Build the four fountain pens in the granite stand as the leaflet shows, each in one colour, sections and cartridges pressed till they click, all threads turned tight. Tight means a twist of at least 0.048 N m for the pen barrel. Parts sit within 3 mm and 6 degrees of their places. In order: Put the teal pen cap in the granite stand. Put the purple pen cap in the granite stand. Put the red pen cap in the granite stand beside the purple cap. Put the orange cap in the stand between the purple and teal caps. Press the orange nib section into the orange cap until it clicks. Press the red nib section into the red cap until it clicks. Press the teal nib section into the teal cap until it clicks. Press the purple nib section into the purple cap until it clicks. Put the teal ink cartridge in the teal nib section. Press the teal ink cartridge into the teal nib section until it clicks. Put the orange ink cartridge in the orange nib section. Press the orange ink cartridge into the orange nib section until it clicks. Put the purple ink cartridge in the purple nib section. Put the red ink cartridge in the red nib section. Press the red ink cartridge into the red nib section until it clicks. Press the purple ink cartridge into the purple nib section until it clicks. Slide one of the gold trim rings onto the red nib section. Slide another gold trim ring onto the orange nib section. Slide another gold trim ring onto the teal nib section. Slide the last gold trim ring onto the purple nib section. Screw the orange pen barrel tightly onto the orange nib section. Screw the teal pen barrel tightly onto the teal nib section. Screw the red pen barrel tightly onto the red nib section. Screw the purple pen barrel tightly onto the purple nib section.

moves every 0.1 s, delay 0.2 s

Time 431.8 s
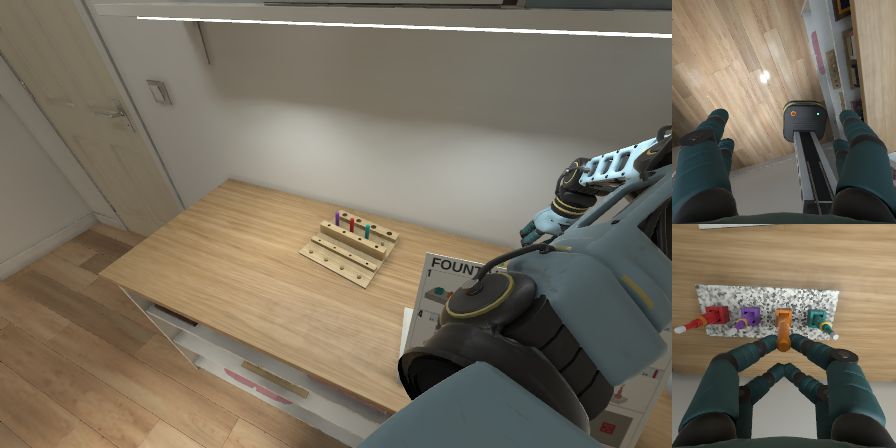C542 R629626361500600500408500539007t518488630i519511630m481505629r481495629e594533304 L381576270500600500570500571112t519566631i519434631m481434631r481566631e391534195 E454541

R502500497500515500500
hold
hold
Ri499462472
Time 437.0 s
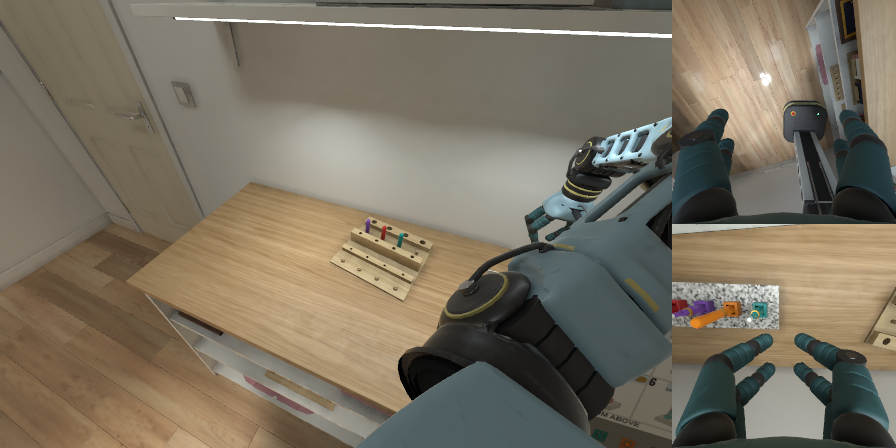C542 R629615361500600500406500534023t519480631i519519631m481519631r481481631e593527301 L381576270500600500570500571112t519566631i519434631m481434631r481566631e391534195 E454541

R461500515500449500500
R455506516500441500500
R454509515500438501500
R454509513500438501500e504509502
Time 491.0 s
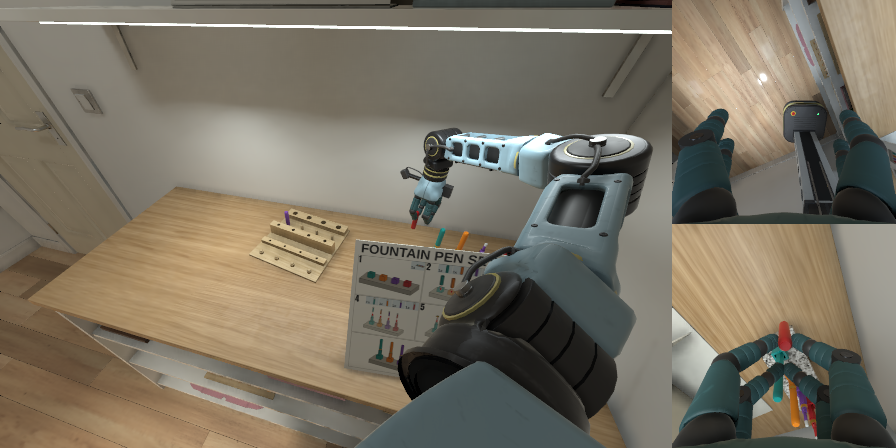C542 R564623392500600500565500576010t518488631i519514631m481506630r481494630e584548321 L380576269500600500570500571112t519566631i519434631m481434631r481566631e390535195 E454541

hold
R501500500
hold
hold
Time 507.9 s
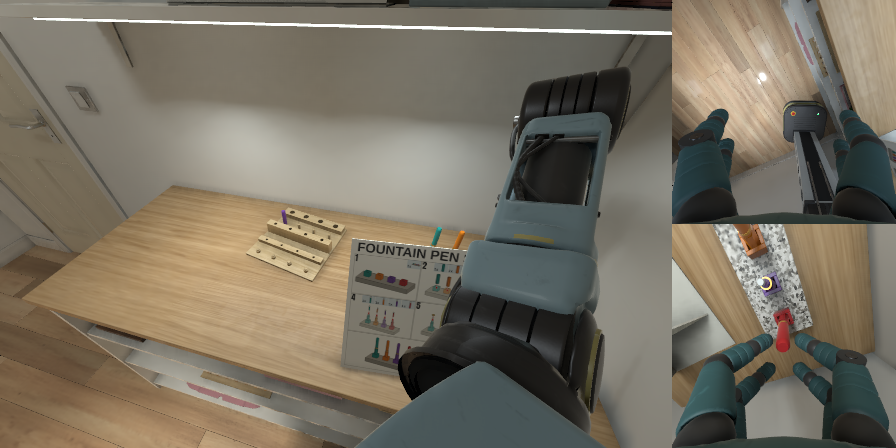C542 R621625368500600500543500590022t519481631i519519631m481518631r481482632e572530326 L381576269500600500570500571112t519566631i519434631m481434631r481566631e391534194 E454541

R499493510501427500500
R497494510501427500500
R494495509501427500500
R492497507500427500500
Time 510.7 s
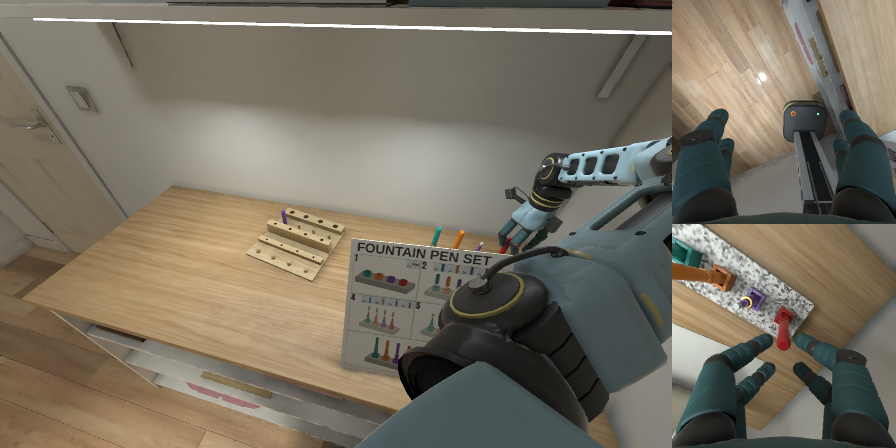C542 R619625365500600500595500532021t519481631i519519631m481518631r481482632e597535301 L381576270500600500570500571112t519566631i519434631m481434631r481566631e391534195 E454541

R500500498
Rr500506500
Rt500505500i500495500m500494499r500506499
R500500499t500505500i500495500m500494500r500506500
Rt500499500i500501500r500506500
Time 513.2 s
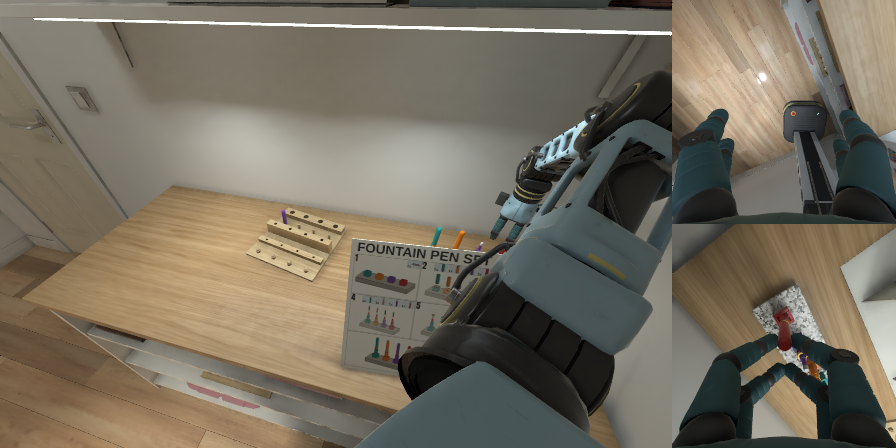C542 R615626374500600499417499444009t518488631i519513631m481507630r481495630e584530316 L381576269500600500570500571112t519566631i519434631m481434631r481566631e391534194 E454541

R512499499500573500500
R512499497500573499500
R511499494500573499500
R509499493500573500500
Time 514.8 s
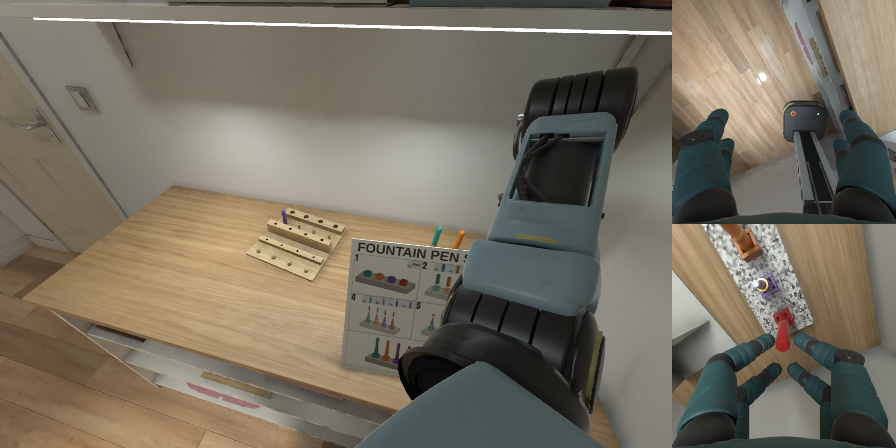C542 R621626367500600500564500577023t518481631i519520631m481514631r481486631e571530326 L381576269500600500570500571112t519566631i519434631m481434631r481566631e391534194 E454541

R501496502500476500500t500501500m500502500r500498500
R503494505500453500500
R503492508501436500500
R502492510501430500500i500499500
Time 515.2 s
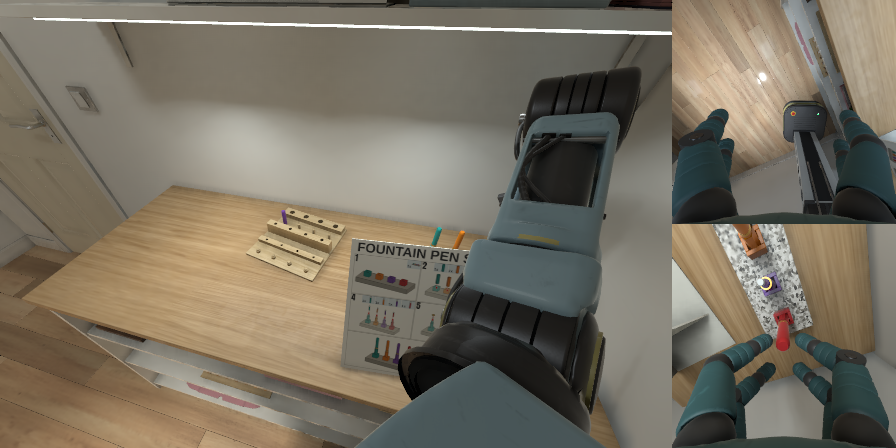C542 R622625368500600500535500594022t518481631i519519631m481518631r481482631e573529325 L381576269500600500570500571112t519566631i519434631m481434631r481566631e391534194 E454541

R499493510500429500500
R497494510500428500500
R495495509500428500500
R493497507500428500500
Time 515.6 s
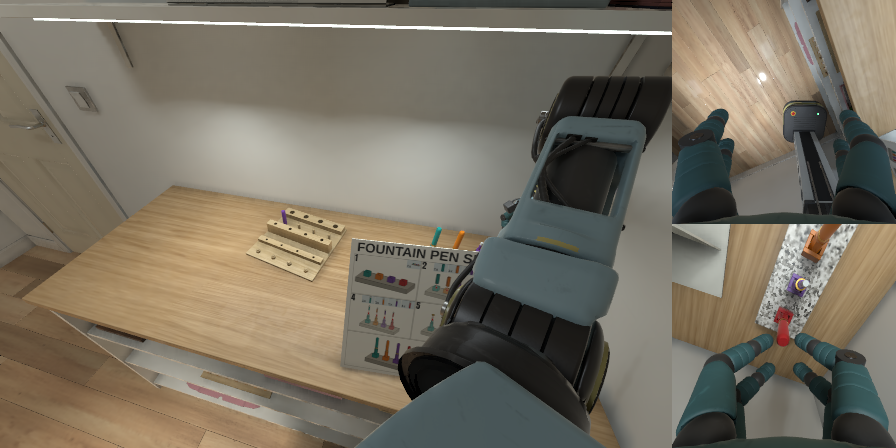C542 R621623372500600500461500592021t518481631i519519631m481518631r481482631e577530322 L381576269500600500570500571112t519566631i519434631m481434631r481566631e391534195 E454541

R491498505501428500500
R490499503501429500500
R489499501501429500500
R488499499500428500500
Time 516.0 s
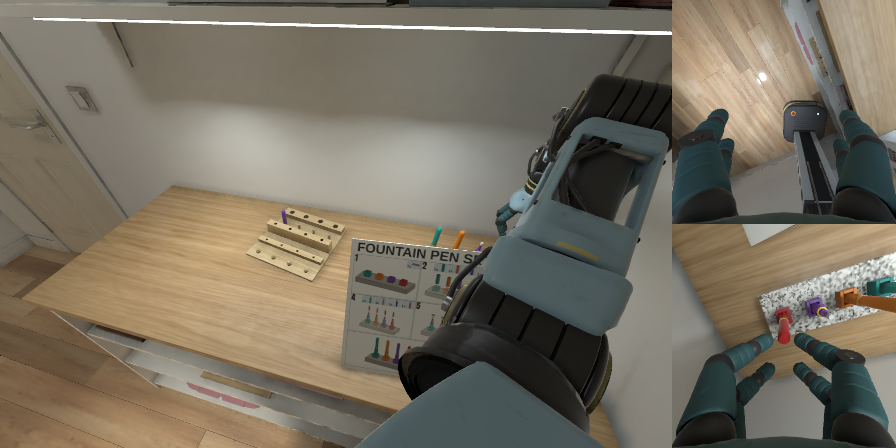C542 R619622374500600500405500530021t518481631i519518631m481518631r481482631e580530319 L381576269500600500570500571112t519566631i519434631m481434631r481566631e391534194 E454541

R488499496500428500500
R490499494500428500500
R491499491500429500500
R493499490500428500500
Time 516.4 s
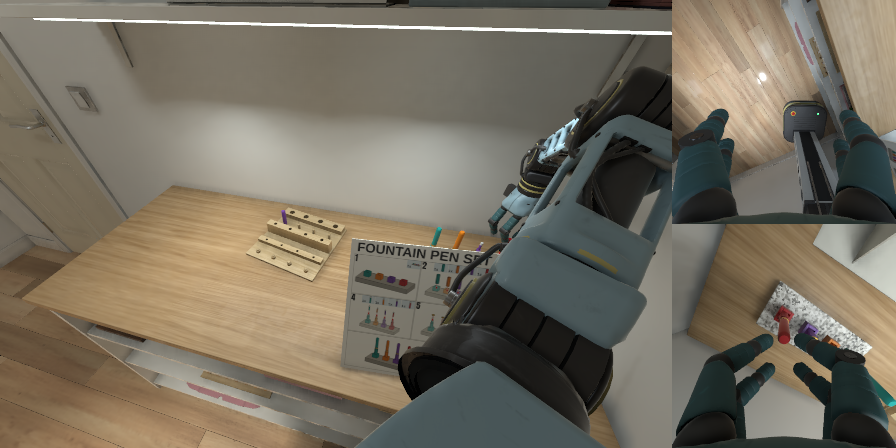C542 R615622374500600500415500447021t518481631i519518631m481518631r481482631e583528316 L381576269500600500570500571112t519566631i519434631m481434631r481566631e391534194 E454541

R495499489500428500500
R497499488500428500500
R499499487500429500500
R502499487500429500500
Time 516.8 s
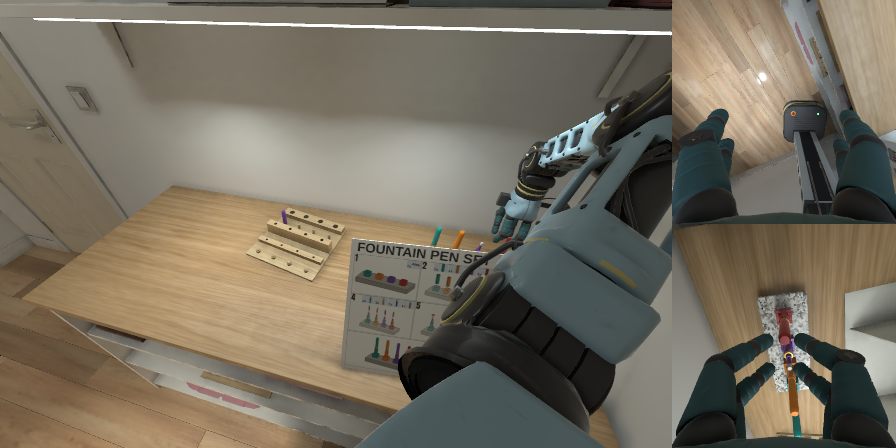C542 R613622371500600499485500401021t518481631i519518631m481518631r481482631e587527310 L381576269500600500570500571112t519566631i519434631m481434631r481566631e391534195 E454541

R504500488500428500500
R506501489500428500500
R508502491500428501500
R510504493500428500500
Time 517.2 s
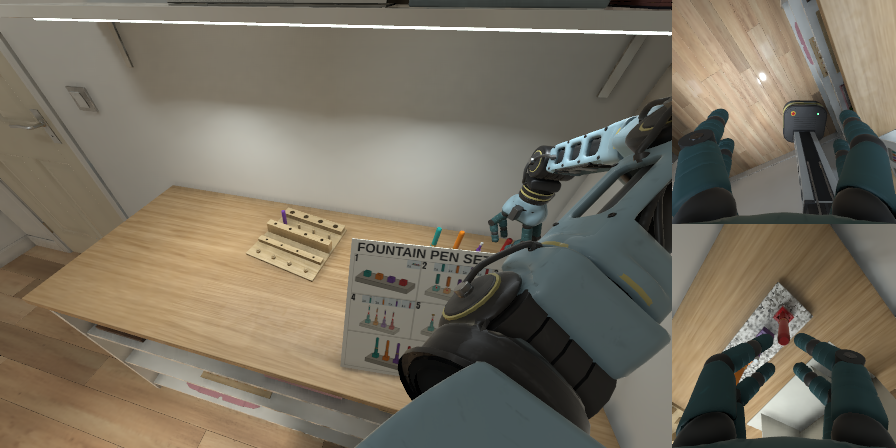C542 R614622367501600500565500424021t518481631i519518631m481518631r481482631e591528305 L381576270500600500570500571112t519566631i519434631m481434631r481566631e391534195 E454541

R511505495500428500500
R511505497500432500500
R508504498500452500500
hold
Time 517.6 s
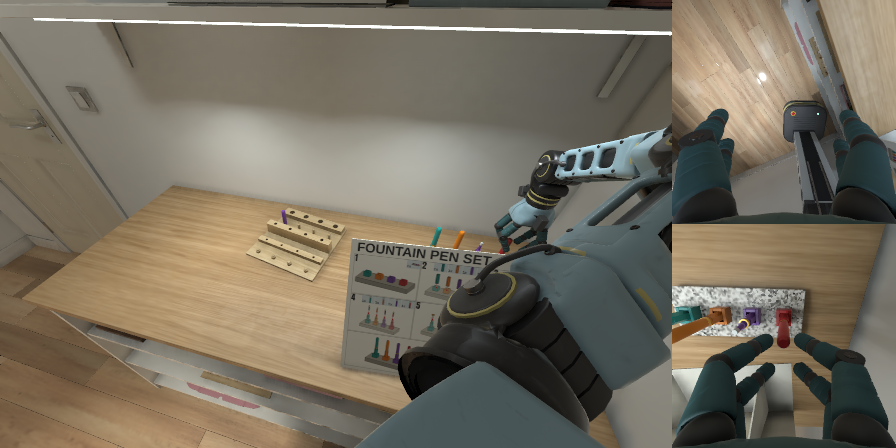C542 R617624365500600500600500500021t518481631i519518631m481518631r481482631e596533301 L381576270500600500570500571112t519566631i519434631m481434631r481566631e391534195 E454541

hold
hold
hold
R499500498t500505500i500494500m500495500r500505500
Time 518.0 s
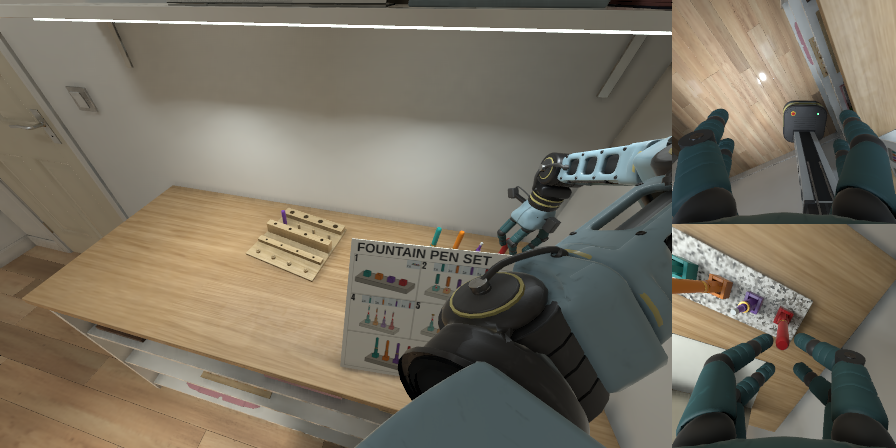C542 R618625365500600500598500521021t518481631i519518631m481518631r481482631e597534301 L381576270500600500570500571112t519566631i519434631m481434631r481566631e391534195 E454541

R499501498
Rt500505500
Rt500505500i500494500m500495500r500505500
Rt501500500i500499500m500495500r500505500
Rr500505500
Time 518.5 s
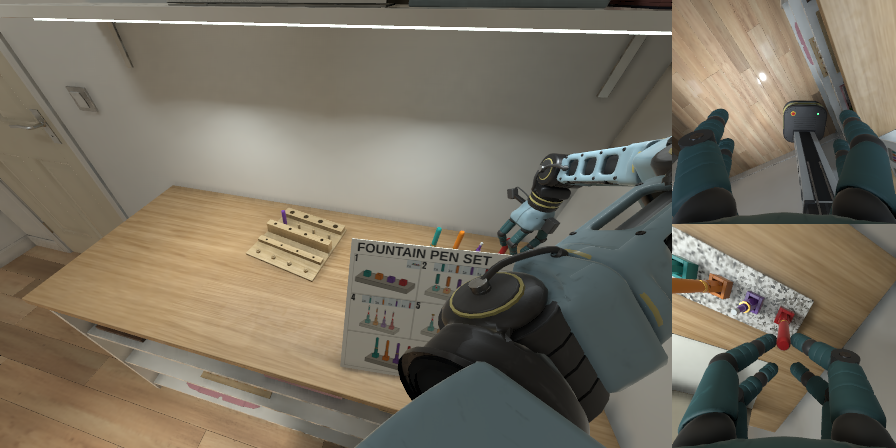C542 R618625365500600500598500521012t518486631i519514632m481514631r481486631e596534301 L381576270500600500570500571112t519566631i519434631m481434631r481566631e391534195 E454541

Rt500499499m500495500r500505500
Rm500495500r500505500
Rm500495500r500505500
R499499498500503500500t500502499i500495498m500498499r500502499
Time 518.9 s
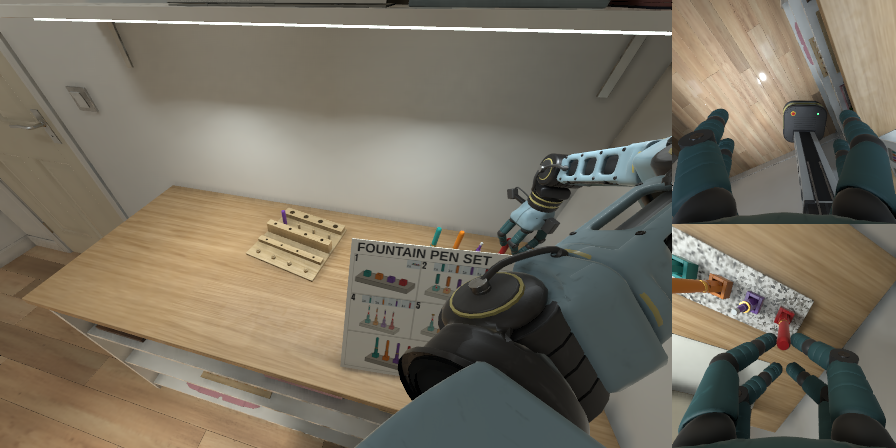C542 R618625365500600500598500521013t519485631i519514632m481509631r481492631e596534301 L381576270500600500570500571112t519566631i519434631m481434631r481566631e391534195 E454541

R496500498500520500500t500505499i500490497m500494497r500506497
R493500499500540500500t500508497i500486494m500490494r500511494
R491500500500555500500t500509497i500486494m500489494r500512494
R490500501500561500500i500486494m500489494e493493507
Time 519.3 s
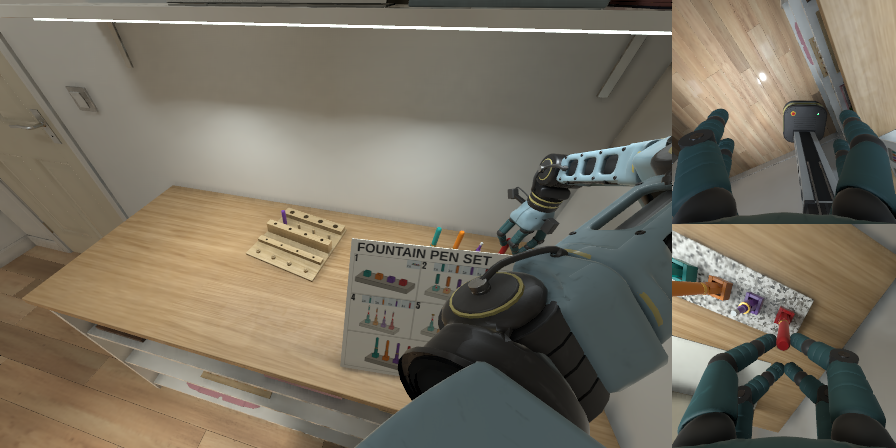C542 R617625365500600500600500508010t518486631i519512631m481507631r481494631e596533301 L381576270500600500570500571112t519566631i519434631m481434631r481566631e391534195 E454541

R491500503500562500500e492494509
R492499504500562500500
R493500506500562500500
R495499507500562500500
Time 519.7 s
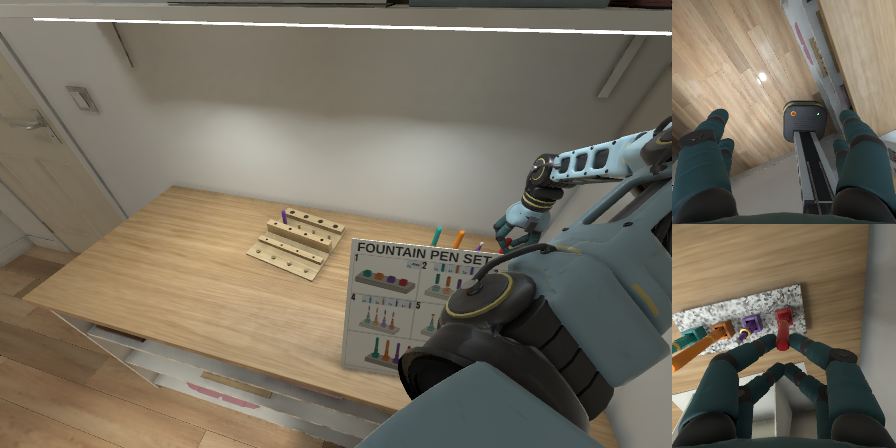C542 R614626366500600500580500441009t518487630i519512631m481506630r481494630e593530304 L381576270500600500570500571112t519566631i519434631m481434631r481566631e391534195 E454541

R496499508500562500500
R498500508500559500500
R499500506501542500500
hold
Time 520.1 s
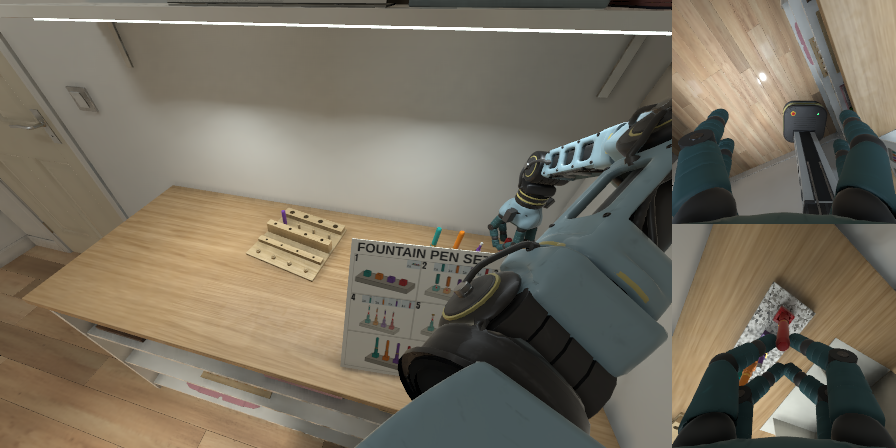C542 R612626369500600499519499402009t518487630i519512631m481506630r481494630e589529309 L381576270500600500570500571112t519566631i519434631m481434631r481566631e391534195 E454541

hold
R500499499500501500500
hold
hold
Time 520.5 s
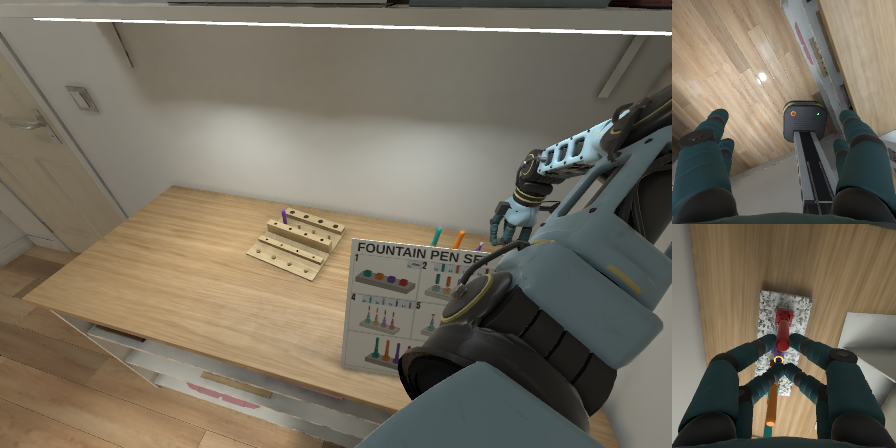C542 R612626370500600500491500400009t518487630i519512631m481506630r481494630e588529310 L381576270500600500570500571112t519566631i519434631m481434631r481566631e391534195 E454541

R500501500500508500500t500511496i500483493m500486493r500515492
R500501501500516500500t500519491i500471484m500474484r500526483
R500501502500522500500t500526485i500462474m500466474r500535473
R501501502500524500500i500462473m500466473r500535472
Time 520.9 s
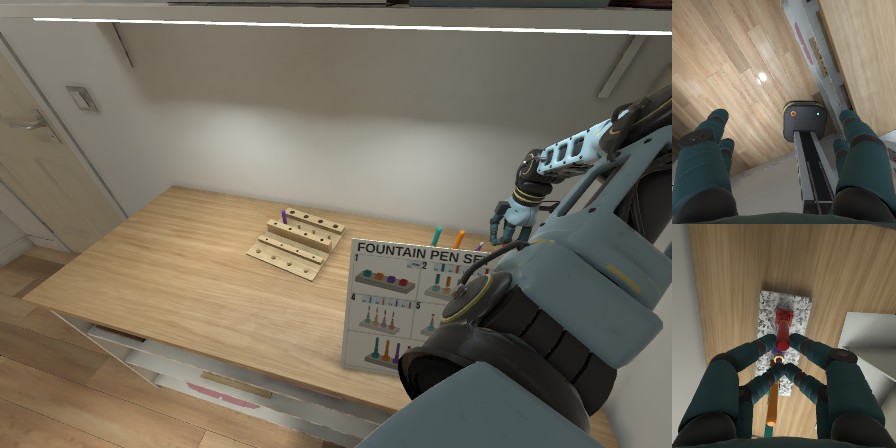C542 R612626371500600500487500401009t518487630i519512631m481506630r481495630e588529311 L381576270500600500570500571112t519566631i519434631m481434631r481566631e391534195 E454541

R502501503500525500500m500466473
R502501503501525500500
R502500502501524500500
R502500502501524500500
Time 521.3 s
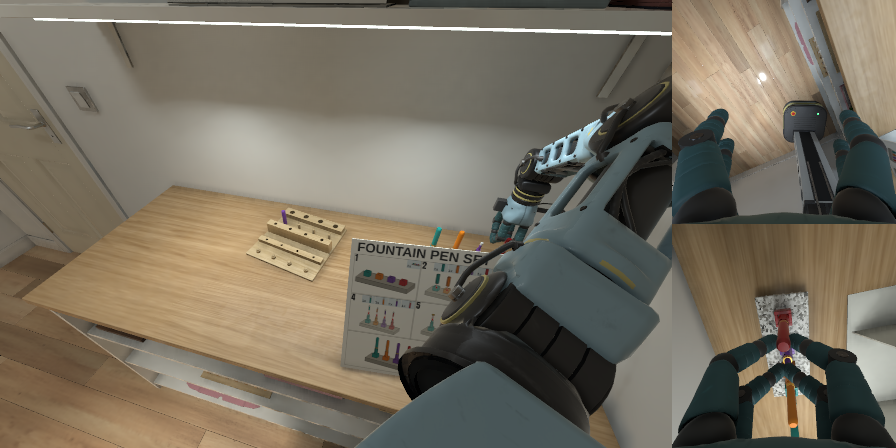C542 R613626372500600499459499409007t518488630i519511631m481505630r481496630e586530313 L381576270500600500570500571112t519566631i519434631m481434631r481566631e391534195 E454541

R502501502500524500500
R502501502500524500500
R503500502500524500500
R503500502501524501500
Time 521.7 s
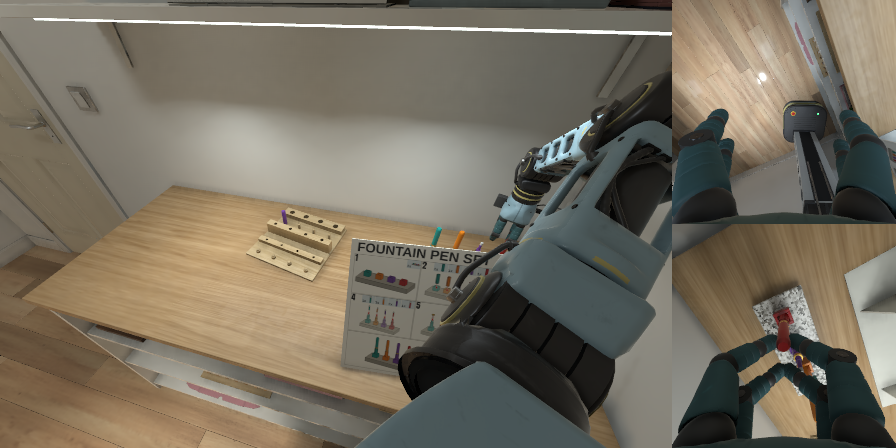C542 R613626373501600499435500424007t518488630i519511631m481505630r481496630e585530315 L381576270500600500570500571112t519566631i519434631m481434631r481566631e391534195 E454541

R504500501501525501500
R504500501500525500500
R503500501500524500500
R503500501500524500500
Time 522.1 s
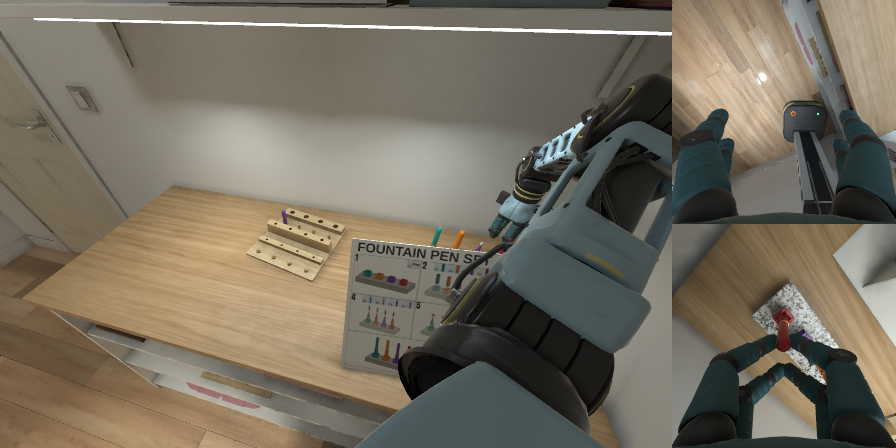C542 R615626374500600500413500450007t518488630i519511631m481505630r481496630e584531317 L381576270500600500570500571112t519566631i519434631m481434631r481566631e391534195 E454541

R504500500501524500500
R504500500500524500500
R504500499500524500500
R504500499500524500500
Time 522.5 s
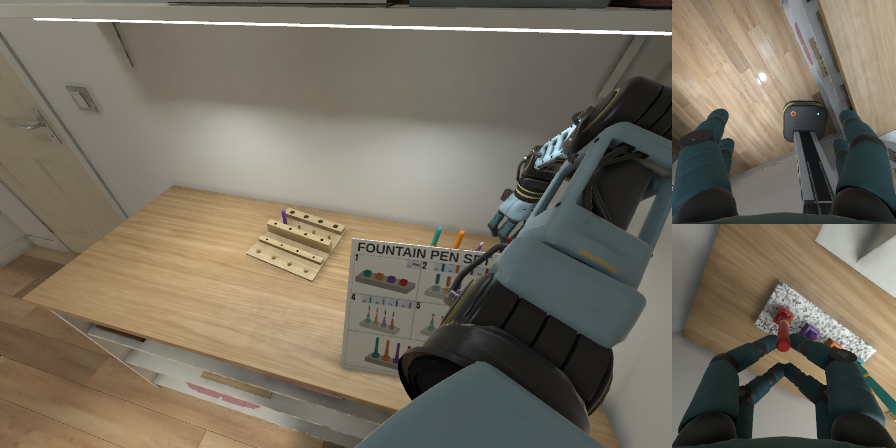C542 R616626375500600500404500473007t518488630i519511631m481505630r481496630e583531318 L381576270500600500570500571112t519566631i519434631m481434631r481566631e391534195 E454541

R504500499501525500500
R499499499500495500500
hold
hold
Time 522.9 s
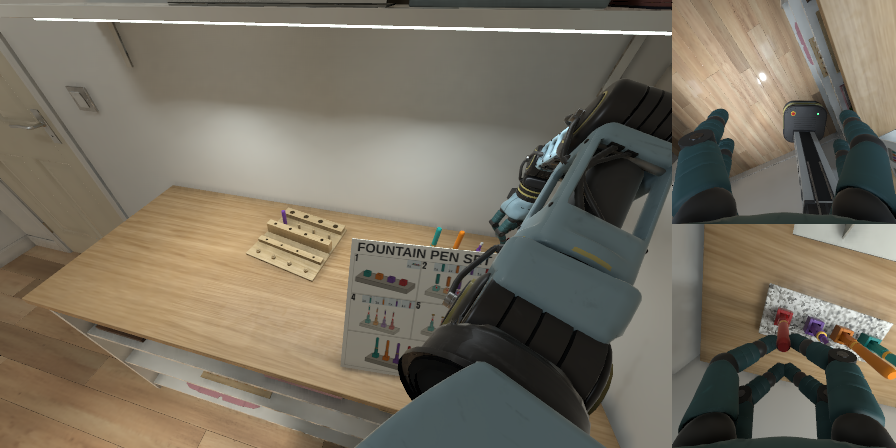C542 R617626375500600500400500498007t518488630i519511631m481505630r481496630e582532319 L381576270500600500570500571112t519566631i519434631m481434631r481566631e391534195 E454541

hold
hold
R502499499501507500500
R504500499501515499500
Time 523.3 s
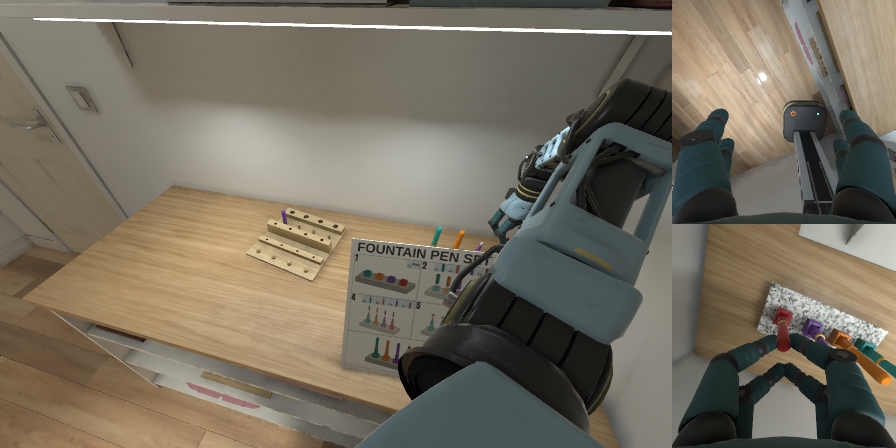C542 R616626375500600499401499486007t518488630i519511631m481505630r481496630e583532318 L381576269500600500570500571112t519566631i519434631m481434631r481566631e391534195 E454541

R505500499501521499500
R504500498501523500500
R504500498501523500500
R504500498500523500500
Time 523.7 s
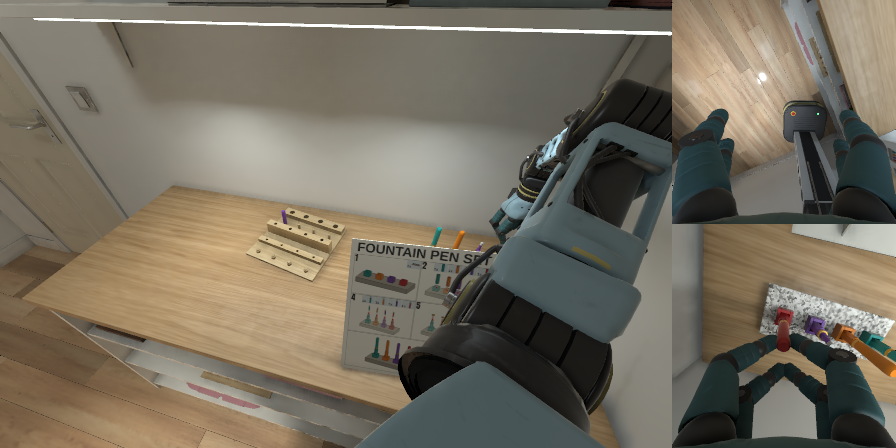C542 R617626375500600500400500504007t518488630i519511631m481505630r481496630e582532319 L381576269500600500570500571112t519566631i519434631m481434631r481566631e391534195 E454541

R504500498500522500500
R504500498500522500500i499462472
R504500497500522500500
R504499497500523499500
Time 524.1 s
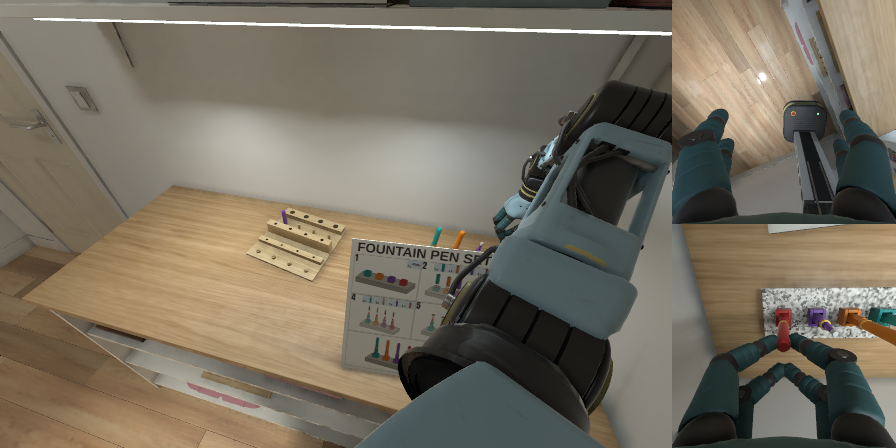C542 R619626374500600500405500530007t518488630i519511631m481505630r481496630e581532320 L381576269500600500570500571112t519566631i519434631m481434631r481566631e391534195 E454541

R504500497500523499500
R503500497501521500500
R502499497501515500500t502525486i499462472
Ri499462472
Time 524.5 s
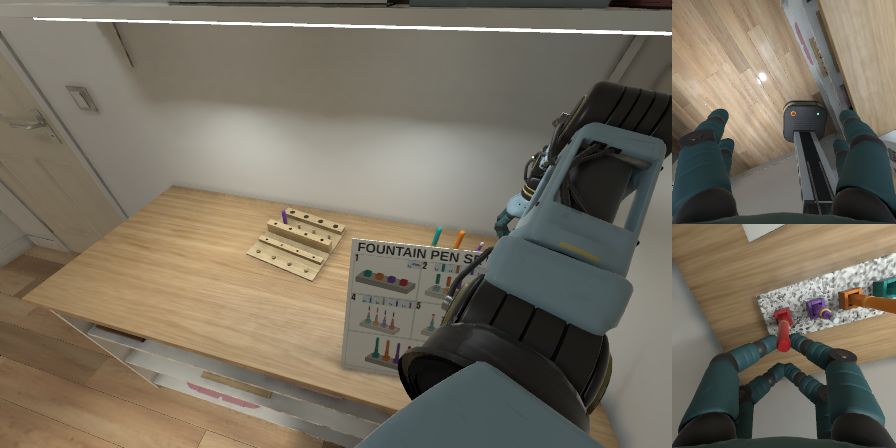C542 R620626374500600500416500555007t517488630i519511631m481505630r481496630e580532321 L381576269500600500570500571112t519566631i519434631m481434631r481566631e391534195 E454541

Ri498462472
Ri498462472
Ri498462472
Ri498462472
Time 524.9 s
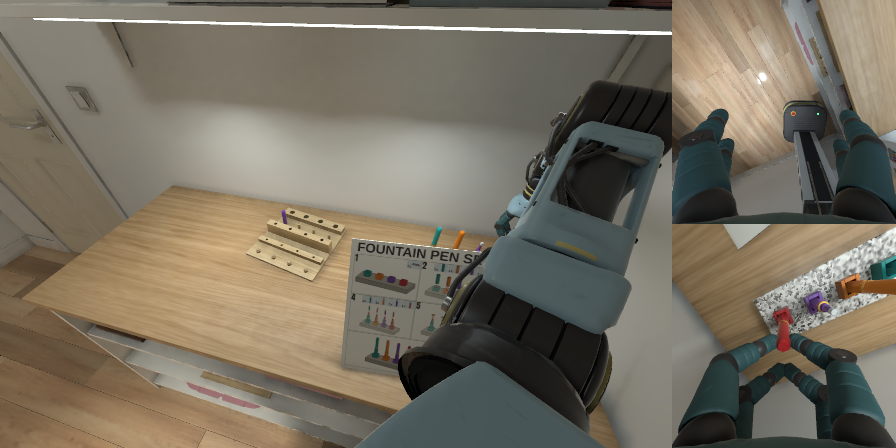C542 R620626374500600500422500563007t518488630i519511631m481505630r481496630e580532321 L381576269500600500570500571112t519566631i519434631m481434631r481566631e391534194 E454541

Ri498462472
R501500498i498462472
Ri499462472
Ri499462472
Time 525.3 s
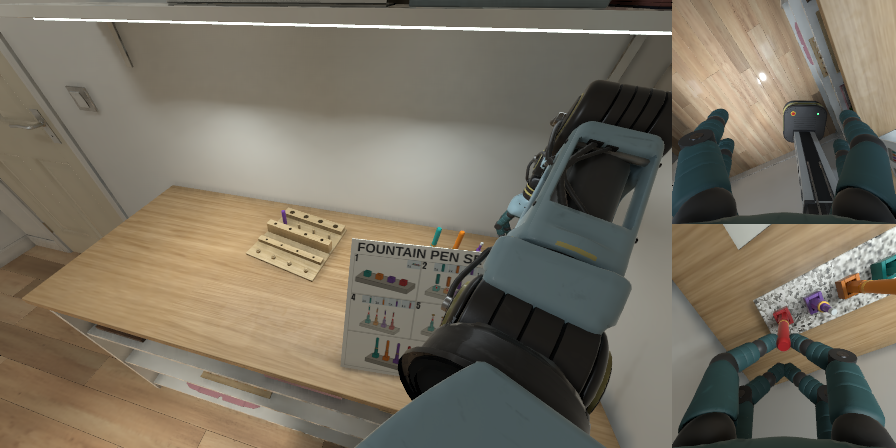C542 R620626373500600501422500563007t519488630i519511631m481505630r481496630e580532321 L381576269500600500570500571112t519566631i519434631m481434631r481566631e391534194 E454541

Ri499462472
Ri499462472
Ri499462472
hold
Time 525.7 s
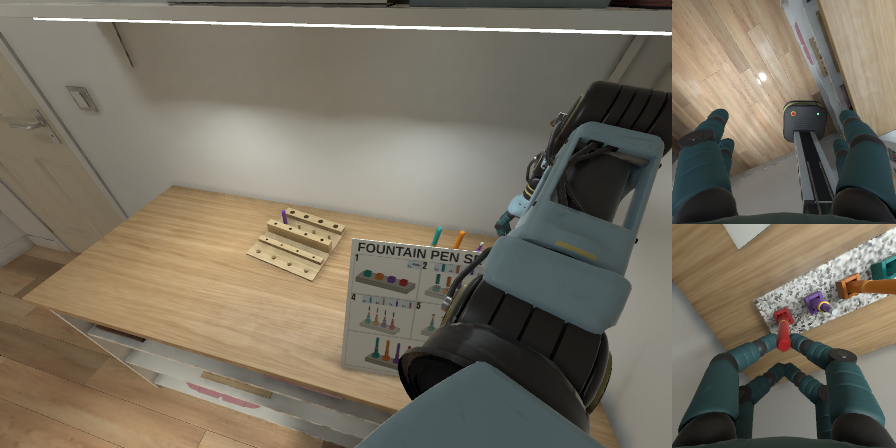C542 R620626373500600500422500563007t519488630i519511631m481505630r481496630e580532321 L381576269500600500570500571112t519566631i519434631m481434631r481566631e391534195 E454541

R500499499500496500500
R499498499500489500500
R498498500500482500500
R497497500500478500500
R497496500500481500500t500513495i499478489m500481489r500519489
